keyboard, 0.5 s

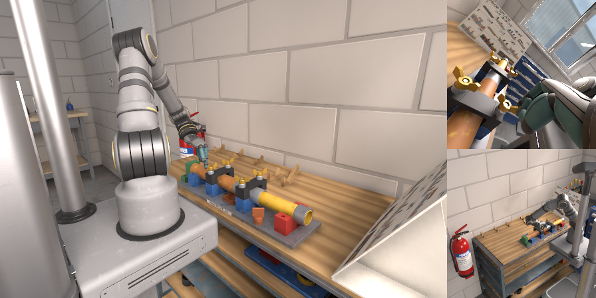R -71 272 735, 19 96 -21, 43 -27 -86, 0, tips 18 37 67, 14 42 105, 5 37 62. Base. Camera 411, -1 28 96, 100 4 0

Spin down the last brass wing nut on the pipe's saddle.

> d37 w11
